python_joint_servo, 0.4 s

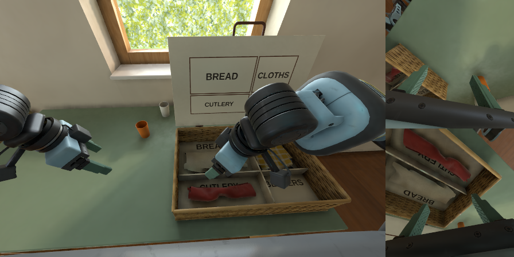R joints 114 38 -77 136 85 -88 51, 365 -88 213, 20 21 -96, -73 69 0, 85. L joints 106 70 -69 134 93 -85 13, 395 250 210, 18 -23 -96, 78 63 -1, 85. Torso joints 423. Base. Head -3 46. Camera 186 -4 533, 70 -4 -72, -5 -100 0
right.servo_j([1.993, 0.670, -1.346, 2.377, 1.492, -1.545, 0.890])
right.gripper.move(0.085)
left.servo_j([1.857, 1.221, -1.209, 2.337, 1.628, -1.477, 0.229])
left.gripper.move(0.085)
torso.move(0.423)
base.move(0.000, 0.000, 0.000)
head.move(-0.051, 0.797)

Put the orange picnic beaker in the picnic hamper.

right.servo_j([1.993, 0.672, -1.345, 2.378, 1.492, -1.544, 0.890])
left.servo_j([1.857, 1.220, -1.209, 2.337, 1.628, -1.478, 0.230])
base.move(0.047, 0.062, 0.001)
head.move(-0.050, 0.795)
